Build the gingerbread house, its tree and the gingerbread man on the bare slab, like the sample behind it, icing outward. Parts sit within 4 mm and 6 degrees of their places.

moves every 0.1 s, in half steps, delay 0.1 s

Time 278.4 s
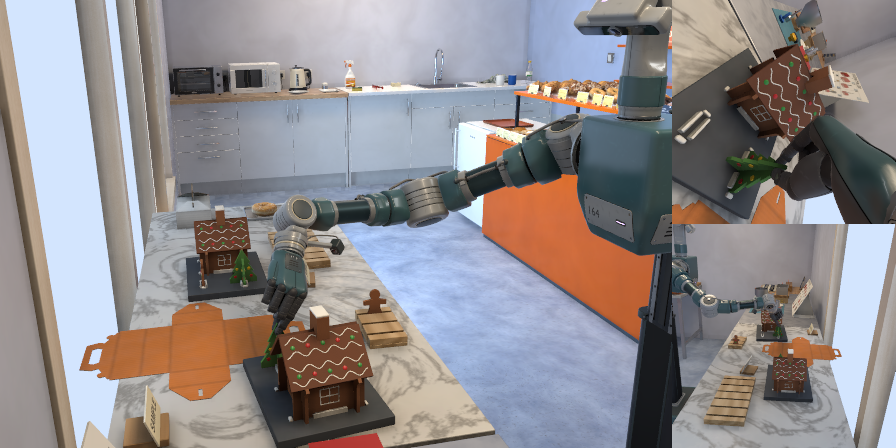C517 R474630526461590479532491406000t515538624i516554626m506545563r490543556l478542551e552593601

Rt501507498i501491497
Rt500502499i500497499
Rt500499500i500501500
Rt500499500i500501500
Rt501498500i500502500
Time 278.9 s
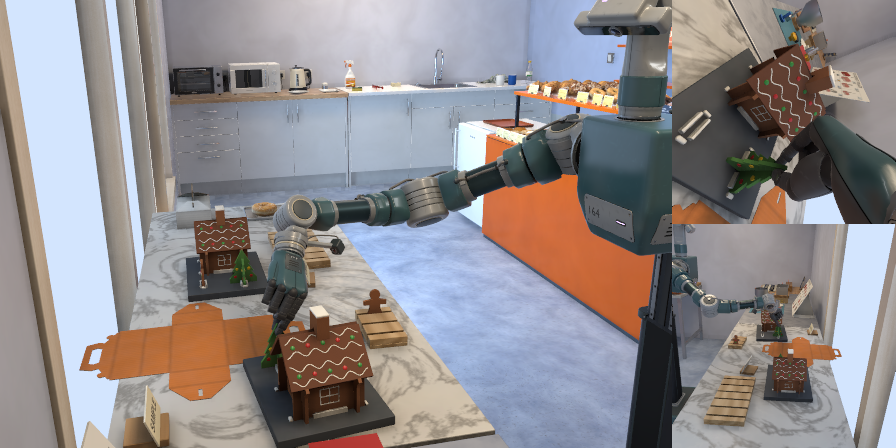C517 R474631526461590479532491406000t515537624i516555626m506545563r490543556l478542551e552593601

Rt501498500i500502500
Rt500494500i499507499m500500502r500499501l500499501
Rm500499505r500499502l500500503
Rm500499504r500498506l500499504
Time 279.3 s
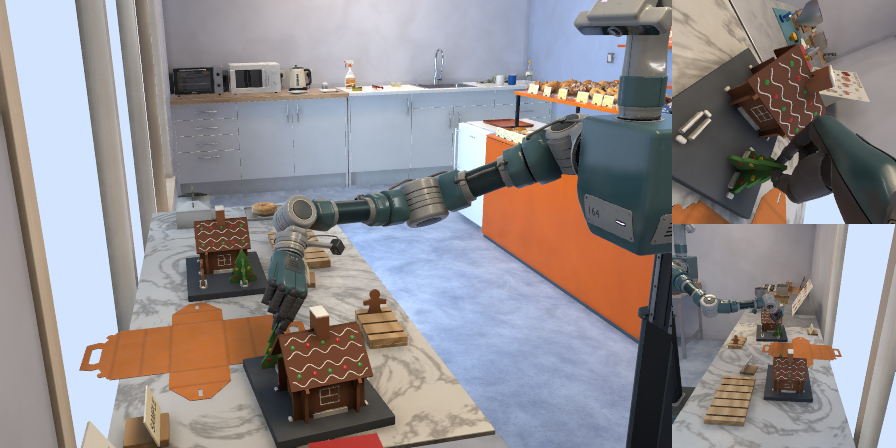C517 R474631526461590479532491406004t515533624i516559625m507545564r490543556l478542551e552593601

Rm500499507r500499504l501498506
Ri500501501r500498506l501498503
Rm500500505r500499505l500499502
Rr500499503l500500502
